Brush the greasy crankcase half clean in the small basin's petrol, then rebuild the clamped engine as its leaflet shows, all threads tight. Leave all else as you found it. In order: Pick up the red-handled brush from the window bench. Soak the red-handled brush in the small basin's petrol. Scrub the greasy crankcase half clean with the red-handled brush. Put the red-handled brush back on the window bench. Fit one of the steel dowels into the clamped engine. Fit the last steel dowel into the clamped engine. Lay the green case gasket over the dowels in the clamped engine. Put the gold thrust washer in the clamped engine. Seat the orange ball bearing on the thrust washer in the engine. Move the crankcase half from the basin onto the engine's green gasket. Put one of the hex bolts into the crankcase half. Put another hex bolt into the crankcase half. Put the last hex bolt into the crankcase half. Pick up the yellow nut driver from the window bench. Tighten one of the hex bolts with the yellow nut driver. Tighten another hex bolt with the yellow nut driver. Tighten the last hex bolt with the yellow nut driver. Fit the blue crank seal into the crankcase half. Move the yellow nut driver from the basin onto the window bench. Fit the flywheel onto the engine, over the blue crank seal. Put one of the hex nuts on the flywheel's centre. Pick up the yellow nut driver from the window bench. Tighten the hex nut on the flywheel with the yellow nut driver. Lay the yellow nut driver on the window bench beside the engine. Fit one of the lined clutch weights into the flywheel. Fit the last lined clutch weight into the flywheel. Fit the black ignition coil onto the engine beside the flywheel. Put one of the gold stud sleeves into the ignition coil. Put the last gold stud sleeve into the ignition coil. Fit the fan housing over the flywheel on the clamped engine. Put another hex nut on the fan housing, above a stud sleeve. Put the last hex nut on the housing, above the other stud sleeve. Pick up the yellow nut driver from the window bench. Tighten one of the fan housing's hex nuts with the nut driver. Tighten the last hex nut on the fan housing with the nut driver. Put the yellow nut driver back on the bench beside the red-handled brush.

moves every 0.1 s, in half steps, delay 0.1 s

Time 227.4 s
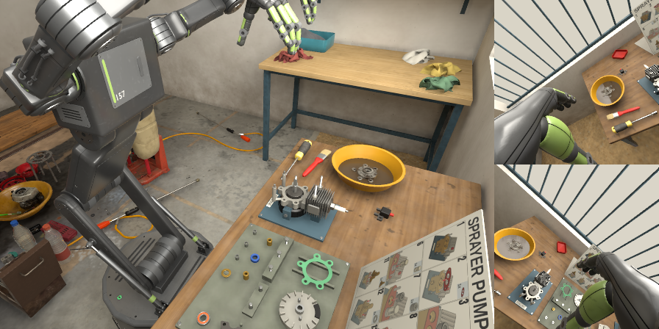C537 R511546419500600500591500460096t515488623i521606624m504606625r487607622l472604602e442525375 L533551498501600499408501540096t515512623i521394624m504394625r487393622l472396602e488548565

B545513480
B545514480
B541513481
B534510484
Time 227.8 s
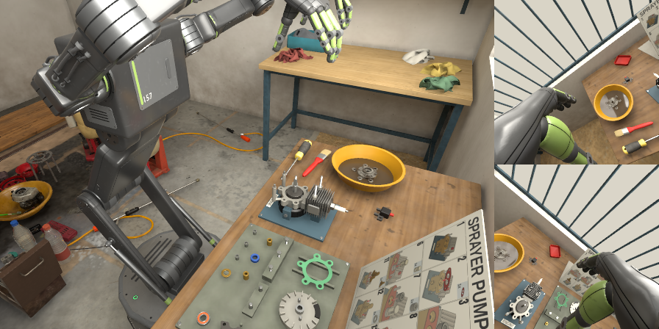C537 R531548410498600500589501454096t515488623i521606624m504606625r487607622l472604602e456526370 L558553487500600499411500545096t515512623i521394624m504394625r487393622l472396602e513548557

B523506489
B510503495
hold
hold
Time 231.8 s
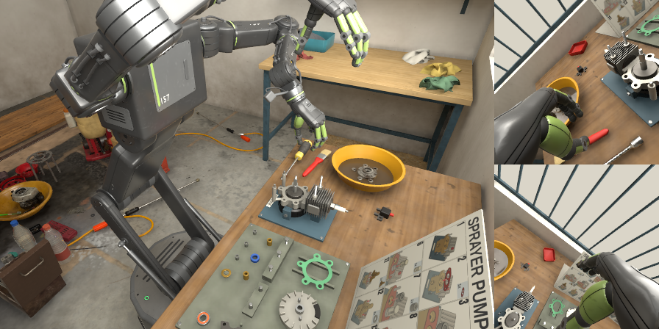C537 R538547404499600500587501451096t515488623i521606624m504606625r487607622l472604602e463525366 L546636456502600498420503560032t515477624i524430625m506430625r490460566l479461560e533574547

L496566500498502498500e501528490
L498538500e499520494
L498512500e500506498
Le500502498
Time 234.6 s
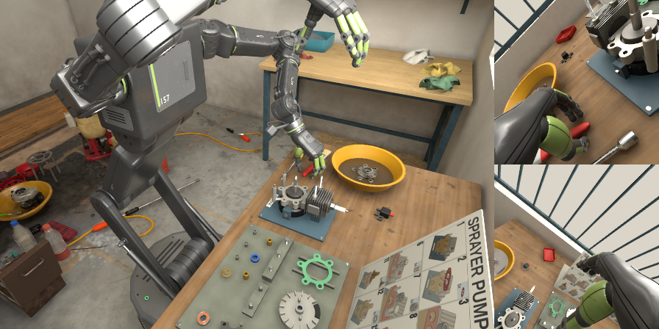C537 R538547404499600500587501451096t515488623i521606624m504606625r487607622l472604602e463526366 L548659454503600497420504561033t515478624i524430625m506430625r490460566l479461560e534585542

Lt501494500i500505500m500505500
Lt501495500
Lt501494500i500505500m500505500
Lt500495500i500505500m500505500
Lt500495500i500505500m500505500
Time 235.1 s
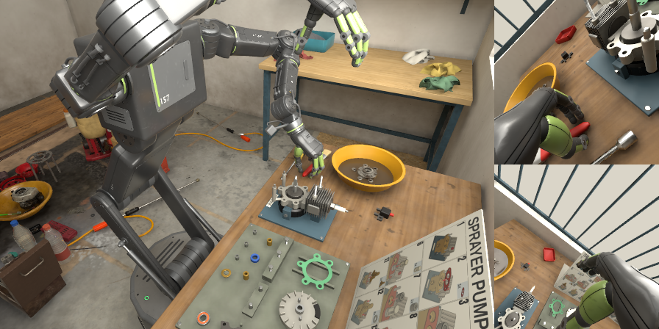C537 R538547404499600500587501451096t515488623i521606624m504606625r487607622l472604602e463526366 L548659454503600497420504561025t515475625i524435625m506435625r490460566l479461560e534585542

Lt500494500i500506500m500505500
Lt500493500i500506500m500505500
Lt500492499i500506500m500505500
Lt501491499i500506500m500505500
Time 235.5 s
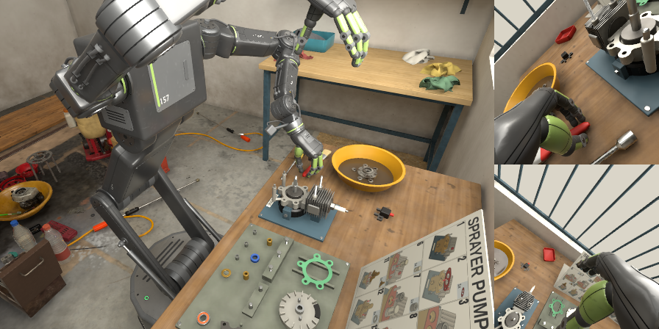C537 R538547404499600500587501451096t515488623i521606624m504606625r487607622l472604602e463526366 L548659454503600497421504561015t514472625i524442626m506441625r490460566l479461560e534585542

Lt501495498i500502499m500501499
Lt501489497i499504498m500503498r500500499l500500499
Lt502482495i498506497m500506497r500500497l500500497
Lt502479493i498509496m500508496l501500497
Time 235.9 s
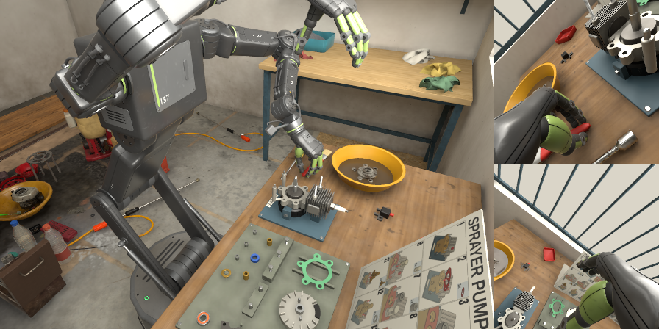C537 R538547404499600500587501451096t515488623i521606624m504606625r487607622l472604602e463526366 L548659454503600497420504560011t515470625i524444626m506443625r490460566l479461560e534585542

Lt502480494r500500497
Lm499508496r500500497l501499498
Ll500500498
Lr500500497l500500498
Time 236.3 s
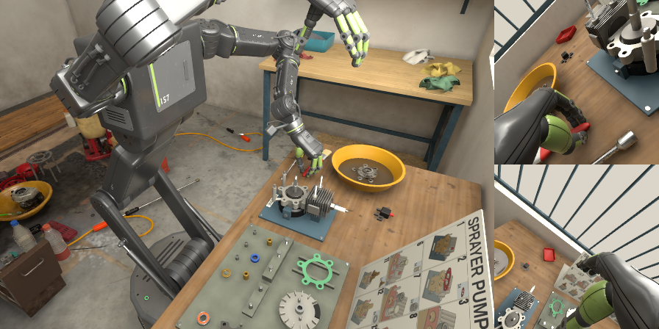C537 R538547404499600500587501451096t515488623i521606624m504606625r487607622l472604602e463526366 L548659454503600497420504560009t515468625i524445625m507443625r490460562l479460556e534585542

L498500500l500500498
L498494500r500500497l500499498
L498486500
Lr499499498l500499498
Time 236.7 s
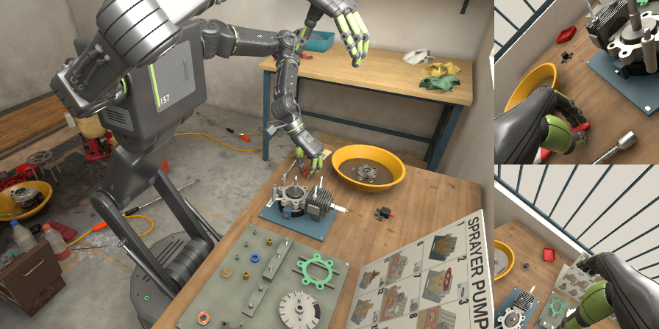C537 R538547404499600500587501451096t515488623i521606624m504606625r487607622l472604602e463526366 L548659454503600497420504560009t515468625i524444625m506443625r491460559l479460553e534585543

hold
L496496500
Li497510497r500499499l500499499
L500498502
L507498513
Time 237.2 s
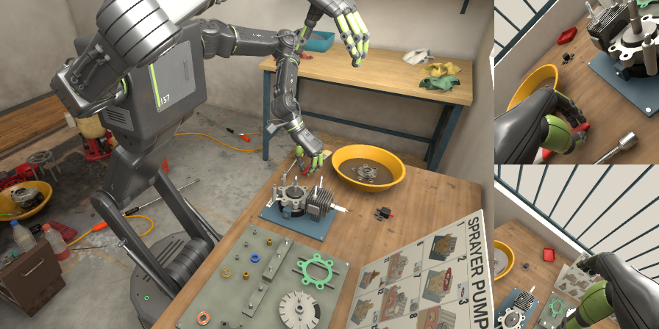C537 R538547404499600500587501451096t515488623i521606624m504606625r487607622l472604602e463525366 L548658454503600497420504560009t515468625i524444625m506444625r490459557l478459551e534584543

L513498526502498500500t501492497i500503498m500503499r500499499
L517500532502496500500t500499499i500501499m500499501r500499500l500501501
L517500530500496502500t500501500i501500500m500498501r500500502l501501502e490486519
L512506521i500501500r500501503l501501503e495488514
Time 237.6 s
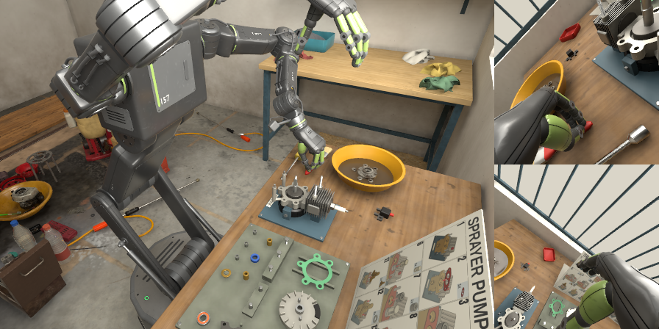C537 R538547404499600500587501451096t515488623i521606624m504606625r487607622l472604602e463525366 L550657458503600498420504560000t515457622i523449624m506449622r490458556l478458551e532583547

L505510513m500499501r500501503
Li499501500l500501502
L499510506r500500502
hold
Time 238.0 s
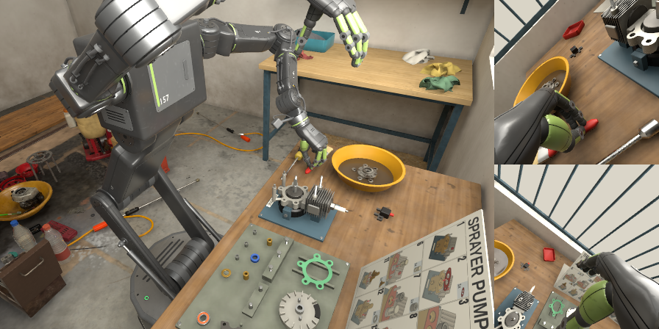C537 R538547404499600500587501451096t515488623i521606624m504606625r487607622l472604602e463525366 L553657461503600497419504559000t516460622i523449624m506448623r490459560l479459554e531581549

Lt500498500
hold
Lt500502500i500497500m500496501r500500501l501500501
Lt499509501i501489501m500489502r500500502l501501502
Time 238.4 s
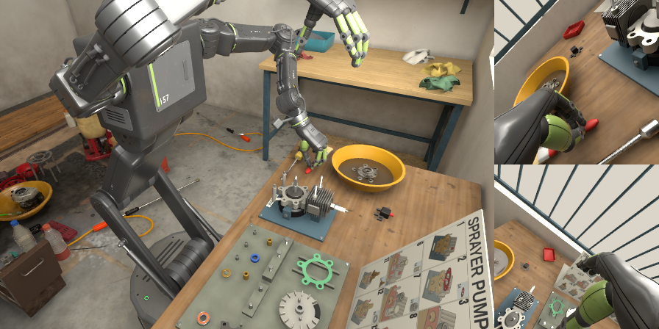C537 R538547404499600500587501451096t515488623i521606624m504606625r487607622l472604602e463525366 L553657461503600497419504559000t516460623i523448625m506448623r490459561l478460555e531581549

Lt499513502i501487501m500485503r500500503l500501504
Lt499514502i500488501m500487503
Li500493500r500500502l500500502
Lt500503500m500498500
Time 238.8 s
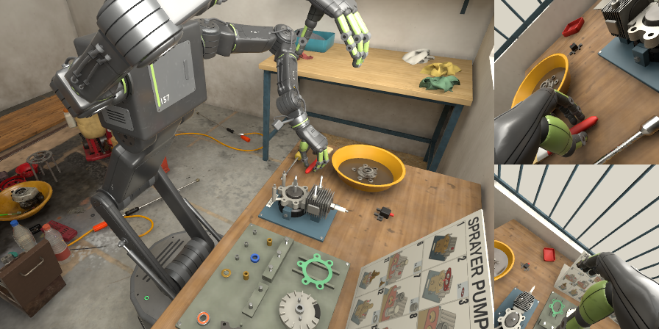C537 R538547404499600500587501451096t515488623i521606624m504606625r487607622l472604602e464526366 L553659462502600498419503559022t515472624i524435626m506434625r490459564l478461559e531581549

Lr500501501
Lt500499500r500501501
hold
hold
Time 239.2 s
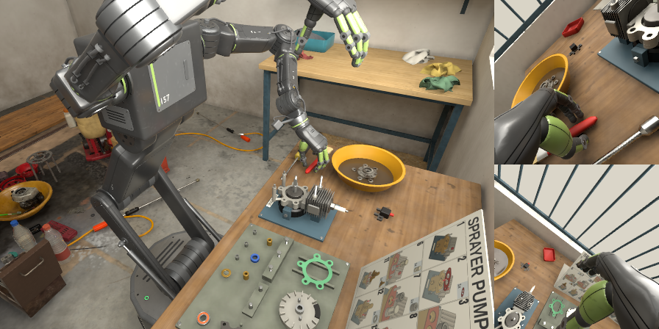C537 R538547404499600500587501451096t515488623i521606624m504606625r487607622l472604602e463525366 L553659462502600498419503559028t515474624i524432625m506432625r490460566l479461559e531581549

L498474500t500507500i500493500m500493500
L500448502
L508440517t500506500
L522444536i500498500
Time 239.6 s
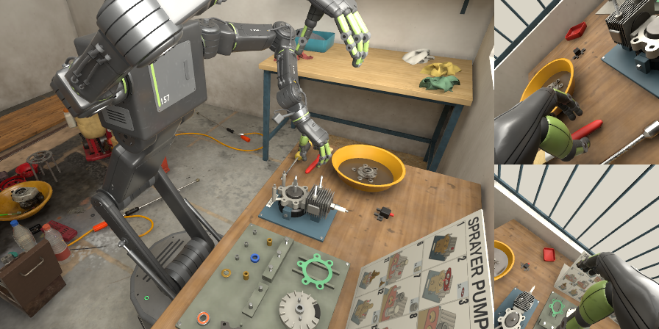C537 R538547404499600500587501451096t515488623i521606624m504606625r487607622l472604602e463525366 L554652463503600497419504559039t515480625i524426625m506426625r490460566l479461559e530579550

L534456556
L545472571
L549486575
L545496569498498498500
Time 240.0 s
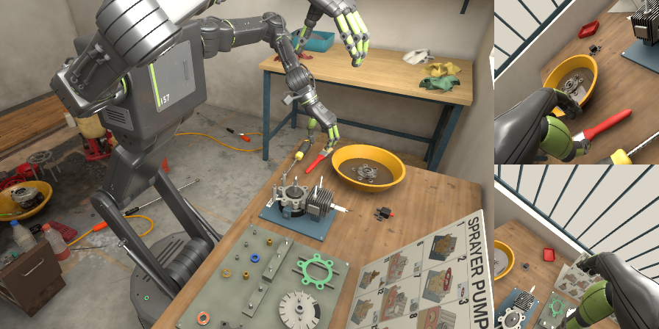C537 R538547404499600500587501451096t515488623i521606624m504606625r487607622l472604602e463525366 L562644476502600498419503559042t515481625i524425625m506425625r490460566l479461559e522573561

L530516545
L512534521
L501526506
hold
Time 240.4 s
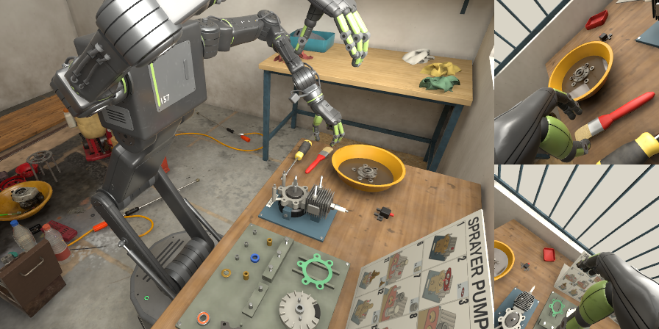C537 R538547404499600500587501451096t515488623i521606624m504606625r487607622l472604602e463526366 L568649485503600497419504558042t515481625i524425625m506425625r490460566l479461559e517572565

hold
hold
L502512496500498498500
L507530493500494498500
L505536494
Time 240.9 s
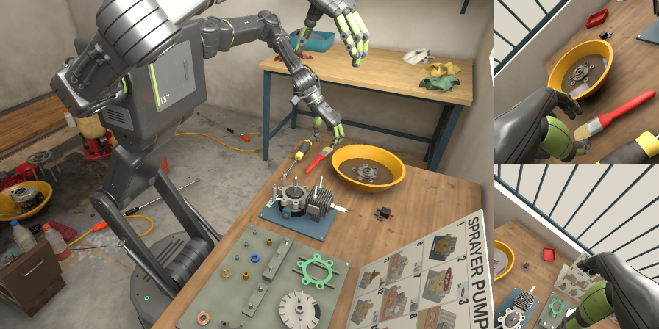C537 R538547404499600500587501451096t515488623i521606624m504606625r487607622l472604602e463525366 L569651485504600497418505557042t515481625i524425625m506425625r490460566l479461559e518573565

L500536498
L498532500e514506485
L498526500
L498512500
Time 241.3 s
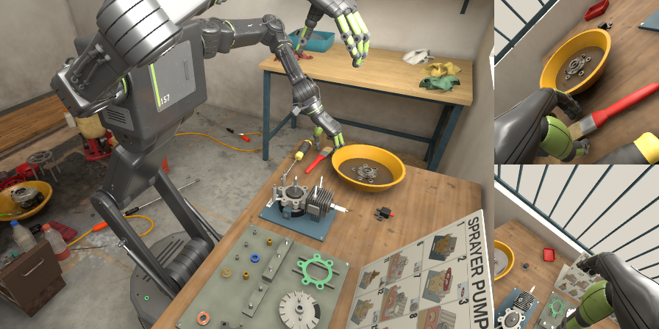C537 R538547404499600500587501451096t515488623i521606624m504606625r487607622l472604602e463525366 L570659484504600497417505556042t515481625i524425625m506425625r490460566l479461559e521575561

hold
hold
hold
Lt501494500i500505500m500505500
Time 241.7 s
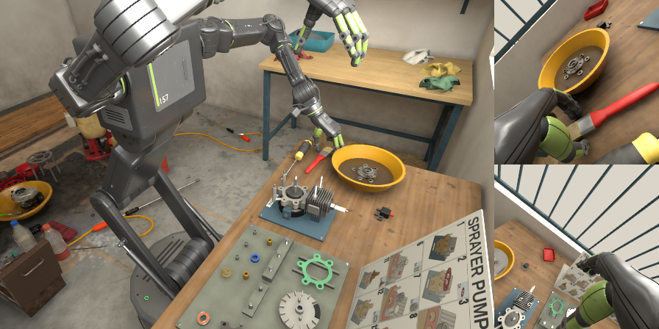C537 R538547404499600500587501451096t515488623i521606624m504606625r487607622l472604602e464525366 L570659484504600497417505556042t514482624i524425625m506425625r490460566l479461559e522575561

Lt501495500
Li500505500m500505500
Lt501495500i500505500m500505500
Li500505500m500505500
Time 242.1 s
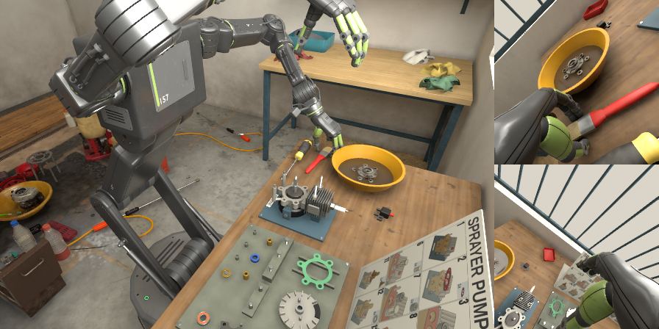C537 R538547404499600500587501451096t515488623i521606624m504606625r487607622l472604602e464526366 L569659484503600497417504556037t514481624i524430625m506430625r490460566l479461559e522575561

Li500506500m500505500
Lt501500500i500506500m500505500
Li500506500m500505500
Li500506500m500505500
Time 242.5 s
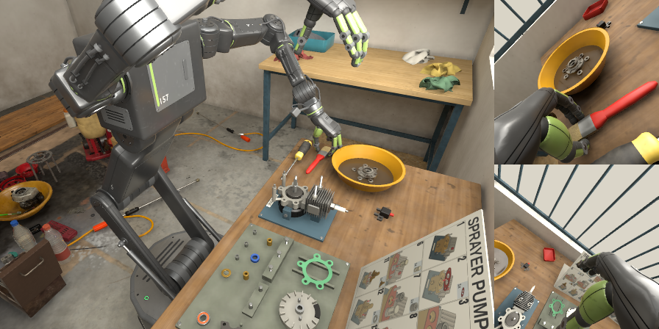C537 R538547404499600500587501451096t515488623i521606624m504606625r487607622l472604602e464526366 L569659484503600497417504556030t514481624i524437626m506436626r490460566l479461559e522575561

Lm500505500
Li500500499m500506500
Lt501496500i499503499m500501499
Lt501490499i499506498m500502498r500500499l500500499
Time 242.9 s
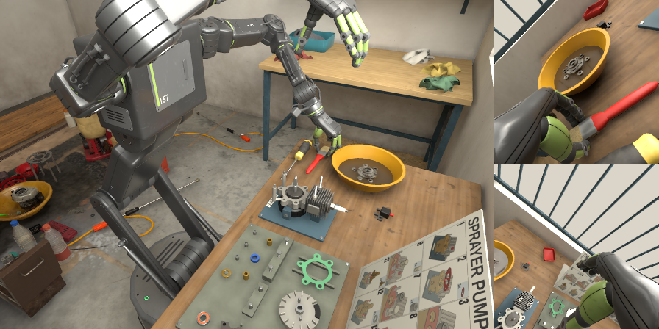C537 R538547404499600500587501451096t515488623i521606624m504606625r487607622l472604602e464526366 L570659483503600497417504556027t514483624i524441626m506442626r490460566l479461559e522575561

Lt502484498i499508498m500505497r500500497l501500497
Lt502483498m500506497
Li498508498r500500497l501499497
Lt502483497m500506497r500500497
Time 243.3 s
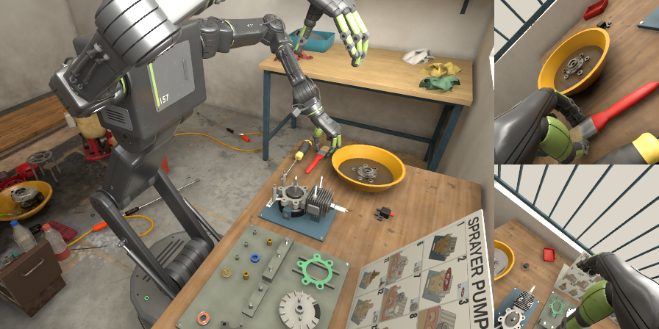C537 R538547404499600500587501451096t515488623i521606624m504606625r487607622l472604602e464525366 L570659484503600497417504556025t514482624i524442625m506442625r490460563l479461557e522575561

Lr500500497l500500498
Li499508497r500500497l500500498
L500510504
L501506510500498498500m499506498r500499497l500499498
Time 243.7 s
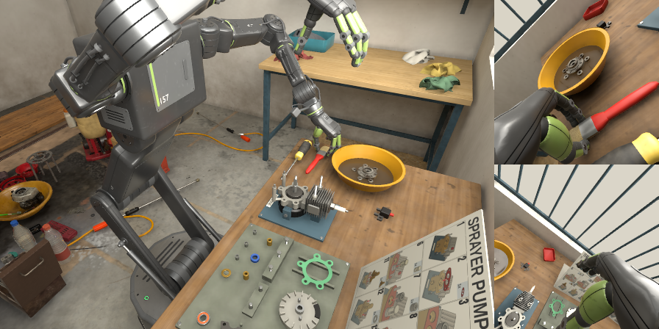C537 R538547404499600500587501451096t515488623i521606624m504606625r487607622l472604602e464525366 L570659484503600497417504556025t514482624i524442626m507442625r491460560l479460554e522575561

L504502517500496498500
L506498519500494498500
L504494521500494498500i498509497r499499499l500499499
L501494512
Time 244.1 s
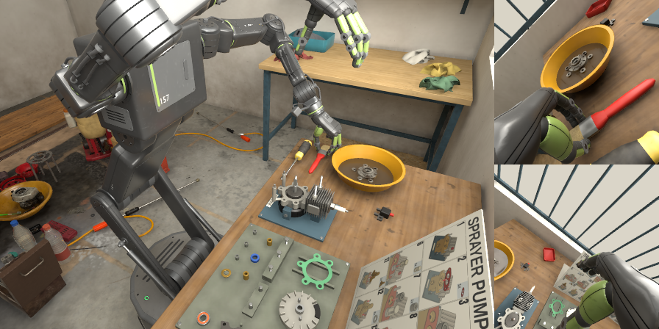C537 R538547404499600500587501451096t515488623i521606624m504606625r487607622l472604602e463526366 L571659486503600497416504554024t516481624i524442626m506442625r491459557l479459552e521575562

hold
Lt500486498i499508498m500505498r500498499
hold
hold
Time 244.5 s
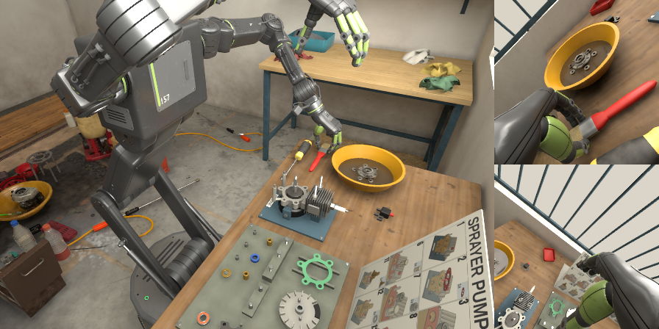C537 R538547404499600500587501451096t515488623i521606624m504606625r487607622l472604602e463525366 L571659488504600497415505553024t515481624i524442626m506442625r490458556l478458551e520574563

Lt501486498
Lt501493499i499504499m500503499
Lt501500500i500499500m499500500
Lt500502500i500498500m500498500
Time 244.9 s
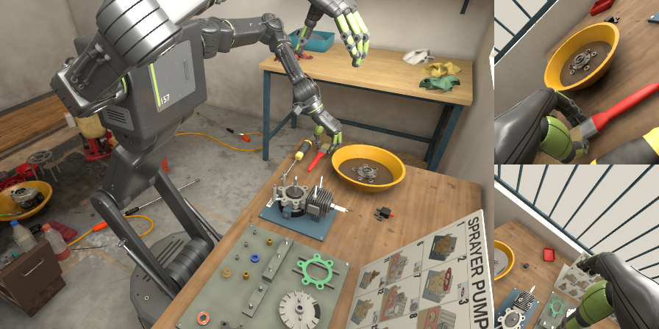C537 R538547404499600500587501451096t515488623i521606624m504606625r487607622l472604602e463525366 L571659487504600497415505553025t514482624i525442626m507442626r490457556l478458551e520574563

Lt500504500i500496500m500496500
Lt500509499i501484499m500483499r500501502l500501502
Lt501506500i499484499r500502505l500501504
Lt501500500i499489499m500490500r500501504l500501503
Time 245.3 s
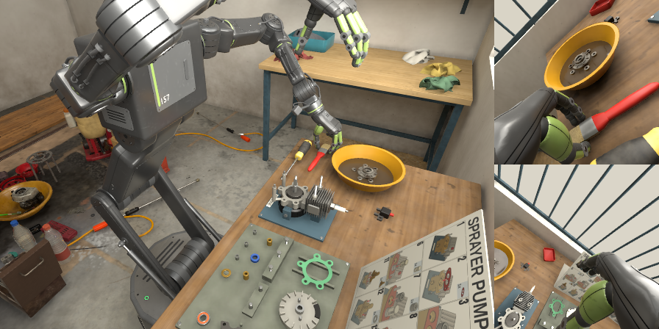C537 R538547404499600500587501451096t515488623i521606624m504606625r487607622l472604602e463525366 L571659488504600497415505553037t514487624i525435626m507435626r490457556l478459552e520574563

Lt501494500r500503504l501501505
Lt500493500r500502504
Lt500495500i500501500l501501504
Lr500500502l500500502
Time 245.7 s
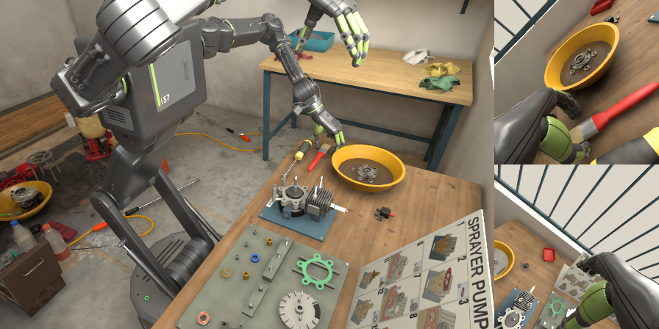C537 R538547404499600500587501451096t515488623i521606624m504606625r487607622l472604602e463525366 L571659488504600497415505553045t515485624i524424625m507425626r490460562l479460557e520574563

Lr500500502l500500501
hold
Lr500499501
L494498497
L487498493500502500500
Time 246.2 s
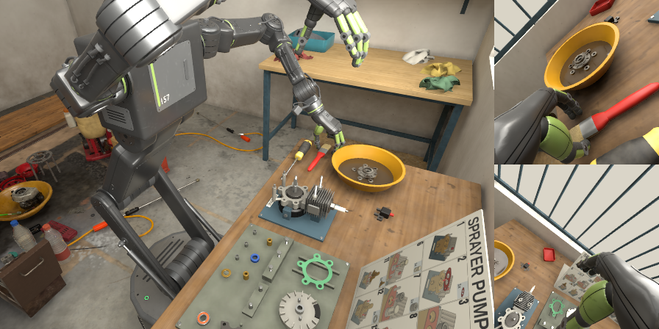C537 R538547404499600500587501451096t515488623i521606624m504606625r487607622l472604602e463525366 L571659488504600497415505553043t515482624i524425625m507425626r490460565l479461559e520574563

L483498488
L485502488498502500500
L489504493
hold
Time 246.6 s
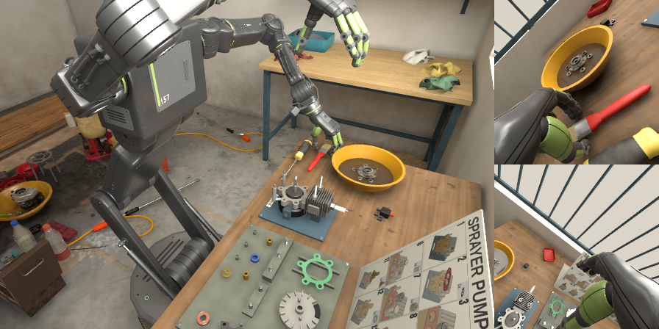C537 R538547404499600500587501451096t515488623i521606624m504606625r487607622l472604602e463525366 L569659486504600497416505554043t514482624i524425625m507425626r490460566l479461559e520575563

Lt502500501
hold
Lt503501501
Lt502495500i500505500m500506500
hold
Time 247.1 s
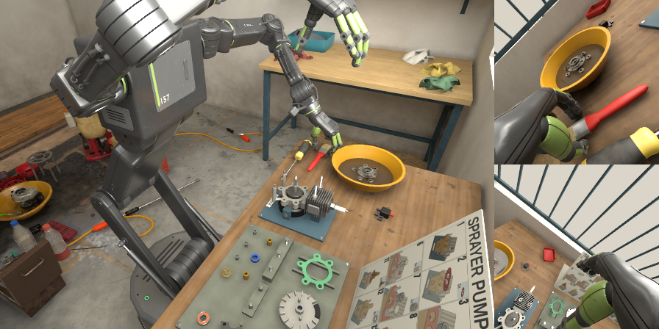C537 R538547404499600500587501451096t515488623i521606624m504606625r487607622l472604602e463525366 L568659485504600497416505554041t513481624i524425625m507425626r490460566l479461559e520575563

Lt502495500i500505500m500506500
Lt502495500i500505500m500506500
Lt502495500i500505500m500506500
Lt502494500i500505500m500506500
